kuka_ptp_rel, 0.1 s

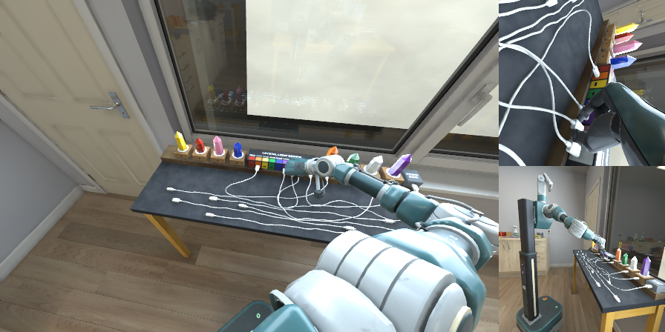R joints -34 62 18 96 81 -30 -67, 429 -501 63, 34 -37 -86, 74 67 0, 6, tips 15 31 125, 16 59 126, 6 45 64, -10 43 57, -22 42 52. Torso joints 774. Base. Head -35 48. Camera 115 -51 694, 55 -38 -75, -57 -82 0

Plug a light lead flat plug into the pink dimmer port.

PTP_REL {A1 0.21, A2 0.07, A3 -0.15, A4 -0.16, A5 0.14, A6 -0.03, A7 -0.11}
GRIP(0.0)
SET_thumb({thumb_x 0.4, thumb_y 1.6, thumb_z -0.1})
SET_index({index_x 0.7, index_y -2.0, index_z -0.2})
